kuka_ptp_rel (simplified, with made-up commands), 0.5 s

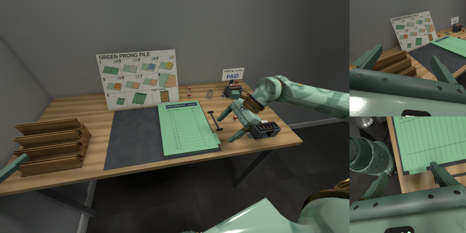R joints 15 83 -19 113 -95 76 -82, 391 -349 118, 11 51 -85, 98 -21 0, 98. L joints -6 51 15 116 -75 40 -89, 487 321 233, 75 -65 -7, -63 -69 -35, 110. Torso joints 331. Base. Head -22 46. Camera 144 -30 546, 65 -26 -72, -37 -93 0

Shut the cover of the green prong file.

R: PTP_REL {A1 -0.05, A2 -0.02, A3 -0.04, A4 0.54, A5 -0.49, A6 -0.37, A7 0.73}
R: GRIP(100.6)
